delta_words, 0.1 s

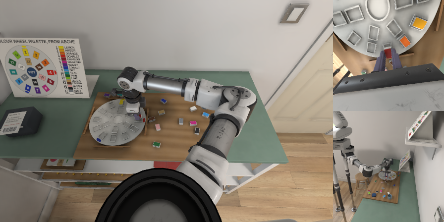R -134 605 430, 0 100 0, 1 0 100, 18. Base. Head -7 53. Camera 667, 0 80 60, 100 0 0

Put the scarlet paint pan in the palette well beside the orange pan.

R left 1 down 1 tipaway 0 close 18 B500500500
